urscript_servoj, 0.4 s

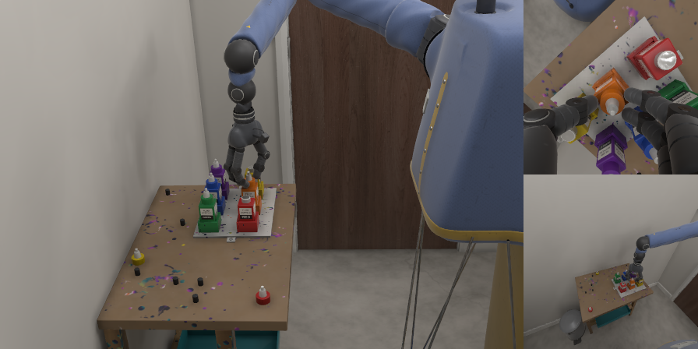R joints 110 46 -118 125 -72 4 120, 613 -241 122, -1 0 -100, 69 73 0, 33, tips 0 -29 176, 15 27 178, -15 27 178. Torso joints 724. Base. Camera 412 1325 946, 9 -88 -46, -100 -7 -6
servoj([1.9196, 0.8066, -2.0534, 2.1885, -1.2513, 0.0691, 2.0921])
rq_move(199)
set_thumb([0.000, -0.029, 0.176])
set_index([0.015, 0.027, 0.178])
set_middle([-0.015, 0.027, 0.178])
set_torso([0.724])
set_base([0.000, 0.000, 0.0000])

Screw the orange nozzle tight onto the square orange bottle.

servoj([1.9496, 0.7970, -2.0948, 2.1882, -1.2220, 0.0730, 1.3223])
rq_move(196)
set_thumb([0.000, -0.030, 0.176])
set_index([0.015, 0.028, 0.178])
set_middle([-0.015, 0.028, 0.178])
set_base([0.000, 0.000, -0.0001])
